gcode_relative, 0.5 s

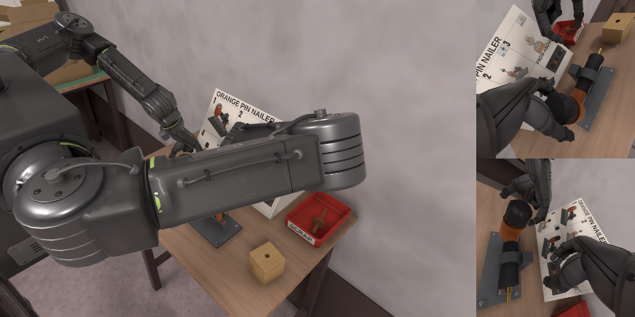R 482 -29 217, 1 0 -100, 64 77 1, 31, tips 12 18 104, 20 61 105, 5 61 105, -8 34 55, -18 33 50. L 431 123 194, -26 11 -96, -87 41 28, 70, tips 13 2 105, 20 -80 106, 5 -81 105, -8 -33 56, -18 -33 50. Base. Camera 32 -501 795, 55 55 -63, 71 -70 1

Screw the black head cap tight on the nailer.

T2 G91 G1 X1.2 Y0.7 Z-0.3 A-0.4 B-0.4 C56.1 S62.6
T2 M100 (thumb) -0.1 -4.9 0.0
T2 M100 (index) 0.0 5.2 0.0
T2 M100 (middle) 0.0 6.2 0.0
